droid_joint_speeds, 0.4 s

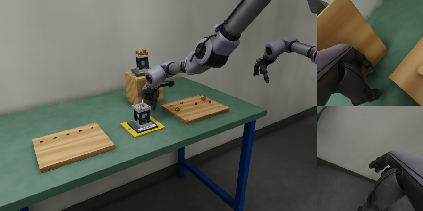R joints 20 0 75 163 56 -172, 609 -204 944, 4 -22 -97, 99 -12 7, 96, tips 15 -12 123, 26 105 124, 5 106 125, -16 106 122, -40 102 103. L joints 30 17 41 32 -33 -28, 605 435 871, 8 2 -100, -100 5 -8, 20, tips 15 -23 125, 23 -73 126, 5 -43 74, -11 -41 68, -27 -38 60. Torso joints 644. Base. Camera -517 721 1365, 88 -25 -40, -28 -96 -3

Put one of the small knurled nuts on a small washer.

[-0.01, 0.00, 0.01, 0.00, 0.00, 0.00, 0.00, 0.000, 0.000, 0.000, 0.000, 0.000, 0.000, 0.000, 0.000, 0.000, 0.000, 0.000, 0.000, 0.000, 0.000, 0.000, -0.15, 0.01, 0.25, -0.06, -0.08, 0.13, 0.76, 0.001, 0.005, -0.001, -0.001, 0.002, 0.002, 0.000, 0.000, 0.000, 0.000, 0.003, 0.001, 0.000, 0.000, 0.000, 0.000, 0.000, 0.000, 0.000]
